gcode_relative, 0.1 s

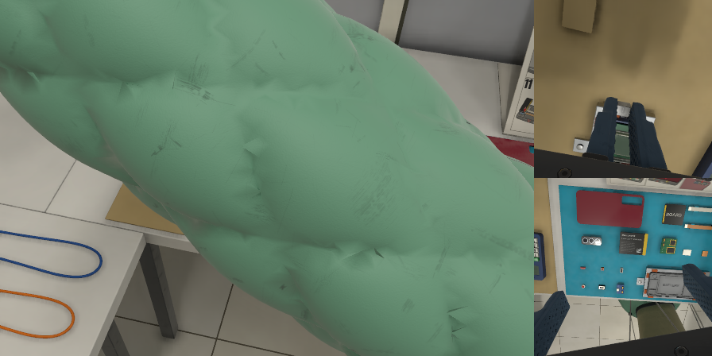R 592 81 1110, 0 0 -100, 0 -100 0, 110. L 701 484 872, 0 0 -100, -30 -95 0, 13. Base. Camera 98 546 1458, 64 -7 -77, -8 -100 2

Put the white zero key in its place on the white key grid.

T2 G91 G1 X-24.1 Y5.8 Z-0.3 A0.0 B0.0 C0.0 S10.9
